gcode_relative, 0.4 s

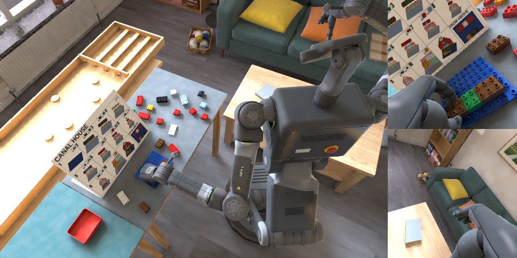R 452 -183 421, 0 0 -100, 100 0 0, 96, tips 15 -12 123, 21 106 124, 4 106 125, -13 107 122, -28 104 102. L -25 630 28, 0 0 -100, -56 -83 0, 25, tips 14 -27 124, 23 -67 125, 6 -67 125, -10 -43 56, -22 -42 51. Base. Camera -509 416 1207, 53 1 -85, -5 -100 -4

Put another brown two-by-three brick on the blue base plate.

T2 G91 G1 X0.0 Y0.8 Z3.1 A0.0 B0.0 C0.0 S27.2
T2 M100 (thumb) -5.2 36.9 15.0
T2 M100 (index) 2.1 -18.9 6.0
T2 M100 (middle) 0.8 -18.2 7.2
